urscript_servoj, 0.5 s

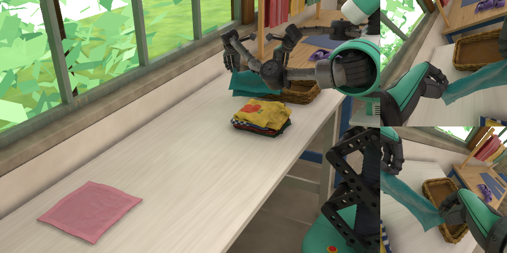R joints 90 34 -78 114 50 -113 117, 498 -99 192, 10 9 -99, 68 -73 0, 0, tips 17 45 122, 22 58 126, 4 55 125, -12 50 121, -28 53 110. L joints 82 9 -49 51 73 -76 -20, 653 2 192, -11 -9 -99, -61 80 -1, 0, tips 17 -48 120, 22 -55 125, 4 -56 125, -13 -52 122, -28 -54 109. Torso joints 238. Base. Camera -377 1659 880, 56 -69 -45, -79 -60 -7
servoj([1.5728, 0.5953, -1.3600, 1.9822, 0.8806, -1.9793, 2.0455]) # right
rq_move(255) # right
set_thumb([0.017, 0.045, 0.122]) # right
set_index([0.022, 0.058, 0.126]) # right
set_middle([0.004, 0.055, 0.125]) # right
set_ring([-0.012, 0.050, 0.121]) # right
set_little([-0.028, 0.053, 0.110]) # right
servoj([1.4399, 0.1653, -0.8515, 0.8854, 1.2732, -1.3202, -0.3465]) # left
rq_move(255) # left
set_thumb([0.017, -0.048, 0.120]) # left
set_index([0.022, -0.055, 0.125]) # left
set_middle([0.004, -0.056, 0.125]) # left
set_ring([-0.013, -0.052, 0.122]) # left
set_little([-0.028, -0.054, 0.109]) # left
set_torso([0.238])
set_base([0.000, 0.000, 0.0000])

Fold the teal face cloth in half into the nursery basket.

servoj([1.5828, 0.4832, -1.3678, 1.9211, 0.8712, -1.9810, 2.0350]) # right
set_thumb([0.018, 0.066, 0.112]) # right
set_index([0.020, 0.040, 0.119]) # right
set_middle([0.004, 0.049, 0.121]) # right
set_little([-0.028, 0.052, 0.110]) # right
servoj([1.3997, 0.3129, -0.8542, 1.0354, 1.3069, -1.3320, -0.2944]) # left
set_thumb([0.019, -0.064, 0.112]) # left
set_index([0.020, -0.042, 0.119]) # left
set_middle([0.005, -0.050, 0.122]) # left
set_little([-0.028, -0.055, 0.109]) # left
set_torso([0.237])
set_base([0.002, -0.010, -0.0483])
